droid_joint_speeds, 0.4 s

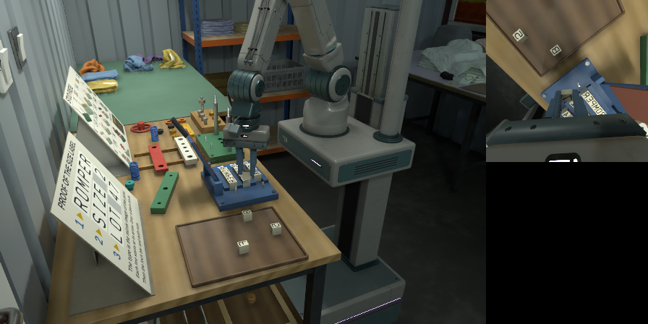R joints -13 22 16 124 -10 35 -18, 422 182 100, 0 0 -100, 81 -59 0, 21. Torso joints 479. Base. Camera 760 981 569, -34 -82 -46, -92 39 -1

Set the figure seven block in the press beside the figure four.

[0.30, -0.07, 0.22, 0.49, -0.24, -0.39, -1.01, 1.00, 0.000, 0.000, 0.000, 0.000]
